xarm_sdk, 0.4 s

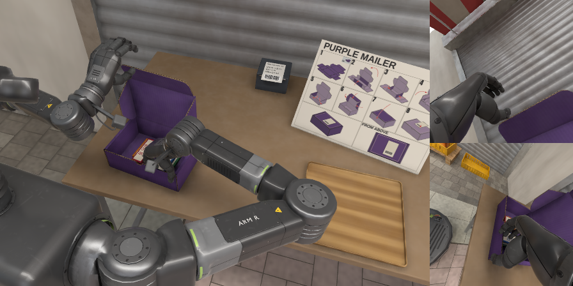R 377 -75 876, -1 -5 -100, 31 95 -5, 52, tips 15 13 124, 21 80 125, 4 80 125, -13 80 122, -28 83 110. L 501 40 1135, 93 -5 -37, -37 2 -93, 40, tips 15 -20 124, 20 -74 125, 4 -74 125, -13 -75 122, -28 -77 109. Base. Camera -135 -420 1651, 64 23 -74, 35 -94 1
right.set_servo_cartesian([376.8, -75.2, 876.0, -177.3, 0.5, 161.7])
right.set_gripper_position(458)
right.move_thumb(15.3, 13.4, 124.5)
right.move_index(21.2, 79.9, 125.3)
right.move_middle(4.3, 80.3, 125.1)
right.move_ring(-12.7, 80.4, 121.6)
right.move_little(-28.0, 82.7, 109.6)
left.set_servo_cartesian([501.0, 39.9, 1134.5, -111.7, -0.2, -93.0])
left.set_gripper_position(351)
left.move_thumb(15.0, -19.6, 124.3)
left.move_index(20.5, -74.2, 124.9)
left.move_middle(3.9, -74.3, 125.4)
left.move_ring(-12.6, -74.6, 122.0)
left.move_little(-27.6, -77.3, 109.0)
base.move(0.0, 0.0, 0.0)

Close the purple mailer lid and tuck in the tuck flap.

right.set_servo_cartesian([373.9, -77.3, 865.2, -175.5, -0.4, 161.9])
right.set_gripper_position(503)
right.move_thumb(15.4, 13.5, 124.5)
right.move_index(21.2, 80.0, 125.3)
right.move_middle(4.3, 90.2, 128.1)
right.move_ring(-12.7, 80.6, 121.6)
right.move_little(-28.0, 82.8, 109.6)
left.set_servo_cartesian([546.7, 33.0, 1131.0, -108.0, 0.1, -92.6])
left.set_gripper_position(414)
left.move_thumb(15.0, -15.7, 124.3)
left.move_index(21.5, -78.0, 124.9)
left.move_middle(3.9, -78.1, 125.4)
left.move_ring(-12.6, -78.5, 122.0)
left.move_little(-27.6, -80.2, 109.0)
